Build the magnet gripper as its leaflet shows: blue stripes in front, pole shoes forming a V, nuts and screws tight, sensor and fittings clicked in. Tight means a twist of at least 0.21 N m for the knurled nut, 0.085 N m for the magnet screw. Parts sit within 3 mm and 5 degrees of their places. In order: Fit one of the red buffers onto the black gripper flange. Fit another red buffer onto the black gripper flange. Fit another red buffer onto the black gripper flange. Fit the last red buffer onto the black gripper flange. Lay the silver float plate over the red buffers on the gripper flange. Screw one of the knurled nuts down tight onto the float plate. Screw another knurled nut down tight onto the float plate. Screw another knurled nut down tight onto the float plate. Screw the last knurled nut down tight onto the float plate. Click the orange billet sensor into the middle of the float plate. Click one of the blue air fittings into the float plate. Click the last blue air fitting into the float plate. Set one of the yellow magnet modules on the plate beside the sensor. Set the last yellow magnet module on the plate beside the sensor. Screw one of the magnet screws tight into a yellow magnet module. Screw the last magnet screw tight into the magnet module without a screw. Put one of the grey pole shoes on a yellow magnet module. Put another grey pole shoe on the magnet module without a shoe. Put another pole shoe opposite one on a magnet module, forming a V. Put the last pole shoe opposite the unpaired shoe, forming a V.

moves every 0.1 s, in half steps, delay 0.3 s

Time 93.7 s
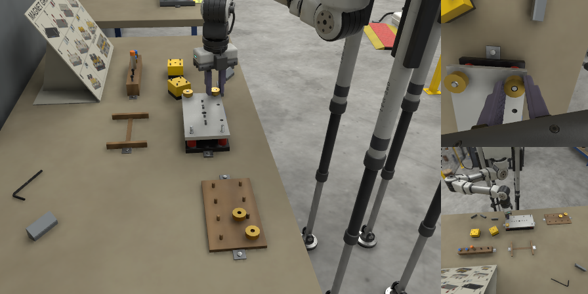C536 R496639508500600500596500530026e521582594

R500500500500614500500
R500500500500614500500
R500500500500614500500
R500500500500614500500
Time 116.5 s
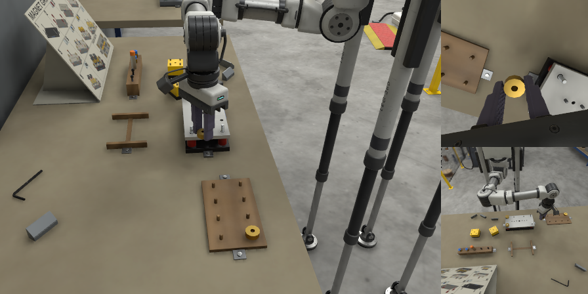C536 R488631445500600499429500571027e490584531

R488508524
R497504507500498500500
hold
hold
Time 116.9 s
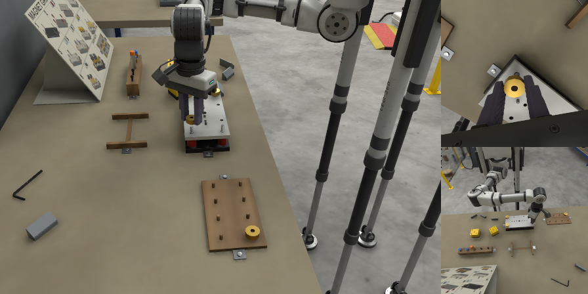C536 R482632460501600500415500552027e492586547

hold
R500508500
R500518500
R502526501
R500526500
R500522500
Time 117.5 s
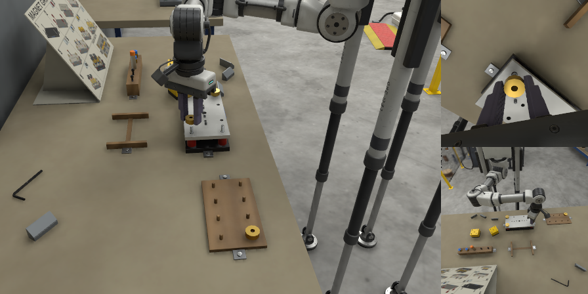C536 R482633460500600500414500552027e492586548

R500518500
hold
hold
R500506500500546500500e500508503
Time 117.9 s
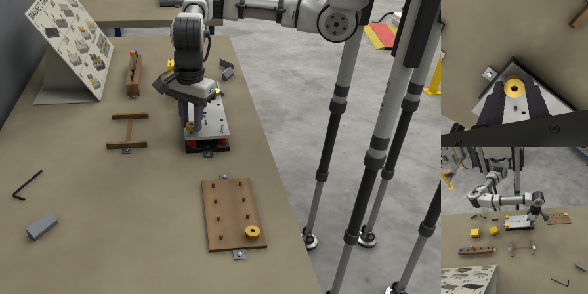C536 R482638460501600500414500552027e492589549

R500506500500592500500
R500506500500618500500
R500506500500620500500
R500506500500620500500e500502497
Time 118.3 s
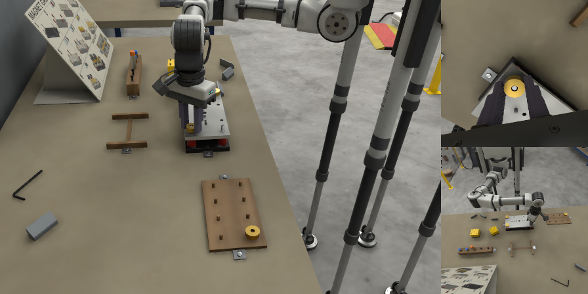C536 R482639460500600500420500559027e492589549

R500506500501620498500
R500506500501620498500
R500504500500622500500
R500504500500622500500
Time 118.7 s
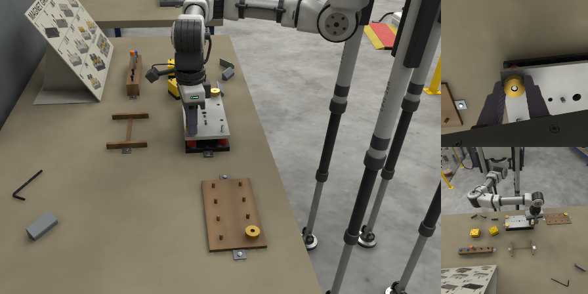C536 R482639460500600500488500599027e492589549

R500504500501620498500e500498500
R500504500501620498500
R500504500501620498500
R500504500501622498500
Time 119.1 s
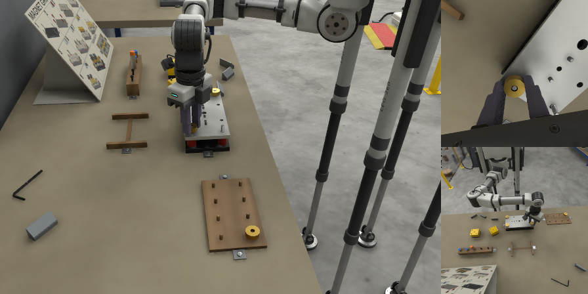C536 R482639460500600500565500576027e493588549

R500504500501622498500e500496497
R500504500501620498500
R500504500501620498500
R500504500501620498500e500496500
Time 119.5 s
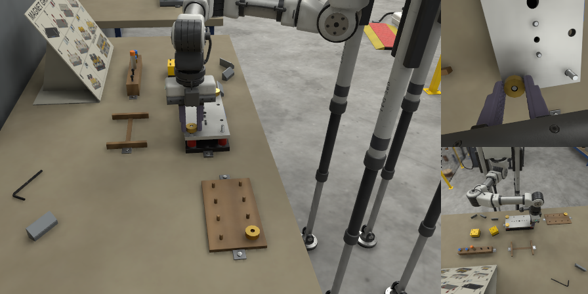C536 R482639460500600500600500504027e493586549

R500504500501622498500
R500504500500622500500
R500504500500620500500
R500504500501620498500e500498500
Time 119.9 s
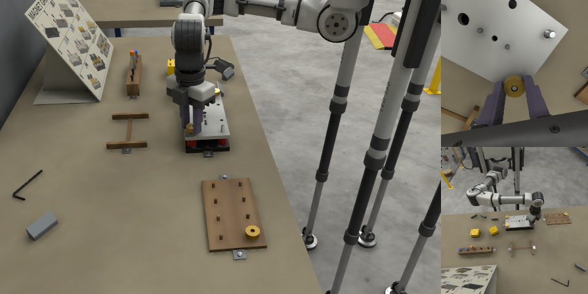C536 R482639460500600500570500429027e493585549

R500504500501620498500
R500504500500620500500
R500504500500620500500
R500504500500622500500
